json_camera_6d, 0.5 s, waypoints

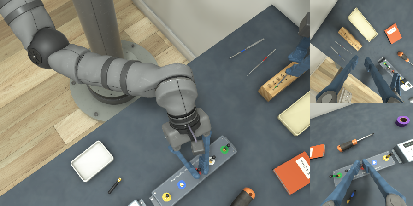R 109 166 735, 28 80 53, -90 41 -15, 6. L 326 -91 685, 0 37 93, -28 89 -36, 22. Camera 821, 0 -37 -93
{"right": {"position": [0.109, 0.166, 0.735], "rotation": [0.343, 0.436, -0.832, -0.898, 0.412, -0.155], "gripper": 0.006}, "left": {"position": [0.326, -0.091, 0.685], "rotation": [0.959, 0.262, -0.107, -0.283, 0.890, -0.357], "gripper": 0.022}}

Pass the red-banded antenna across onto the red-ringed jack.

{"right": {"position": [0.109, 0.166, 0.738], "rotation": [-0.065, 0.506, -0.860, -0.997, -0.061, 0.040], "gripper": 0.016}, "left": {"position": [0.326, -0.090, 0.685], "rotation": [0.959, 0.262, -0.107, -0.283, 0.890, -0.358], "gripper": 0.022}}
